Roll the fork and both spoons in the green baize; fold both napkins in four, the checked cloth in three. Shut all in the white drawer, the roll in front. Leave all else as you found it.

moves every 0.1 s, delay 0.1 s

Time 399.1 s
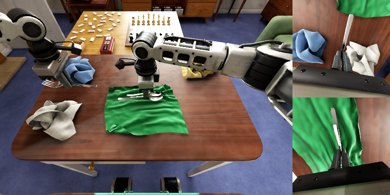C554 R499609330500600500496500600004e566550304 L427596331500600499497499400006e384519278 E500554

R500503500
hold
hold
R500500500500501500514
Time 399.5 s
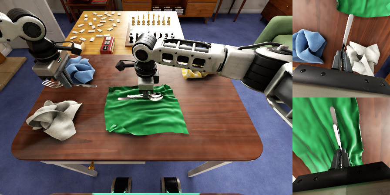C554 R498610330500600500496500600004e566551304 L427596331500600499497499400006e384519278 E500554

hold
R500500500500500500500
hold
hold
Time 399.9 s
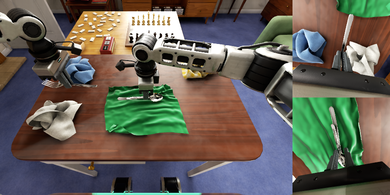C554 R499610330500600500496500600018e565551304 L427596331500600499497499400006e384519278 E500554

hold
R500497500 L501500500
R501494500
R502489500 L503500500
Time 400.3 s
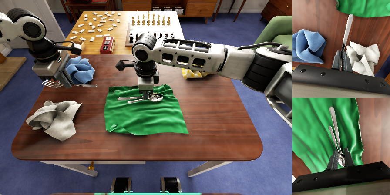C554 R498610330500600500496500600018e566551304 L427596331500600499497499400006e384519278 E500554

R504485500 L506500500
R511483502 L513500500e506496507
R520482504500501500500 L520500499500499500500e509494510
R530483507 L529500499
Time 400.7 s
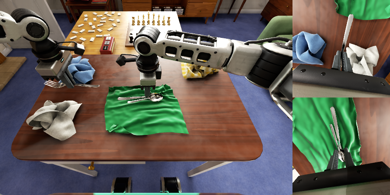C554 R501604331500600500496500600018e568548305 L430596331500600499497499400006e386519280 E500554

R537484508500501500500 L536500498500498500500
R540485508500502500500 L540500498
R540486508 L541501498500499500500
R535489508e525490491 L542502498500499500500e526498522
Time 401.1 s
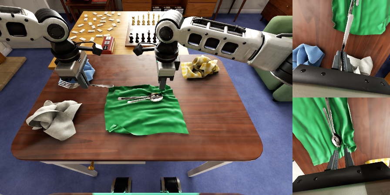C554 R516597334500600500498500600018e581545302 L445596331500600500499500400006e393518287 E500554

R529493508e519491493 L543503498500498500500e529498522
R522497508500501500500 L544504499e531499521
R518500507 L545505499500499499500
R515501507 L545505499500498499500
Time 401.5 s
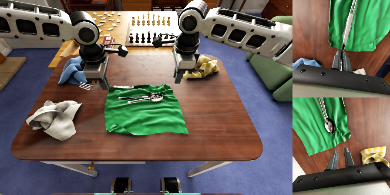C554 R529594337500600500499500600018e590541299 L464597330500600499501499400006e405517297 E500554

R513502507 L544506498
R512502506 L540507499500499500500
R509501505 L534509499e531504511
R505501503 L525510500
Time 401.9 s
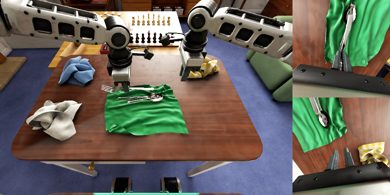C554 R535594340500600500499500600018e593541297 L483600330500600499503499400006e420520304 E500554

L517511500
R501500500 L510509500
L505505500
L502502500
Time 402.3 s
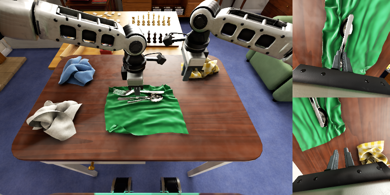C554 R536595341500600500500500600018e593542296 L491605329500600499503499400006e428523306 E500554

hold
L500500500
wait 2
L500502500
L500504501500501499500
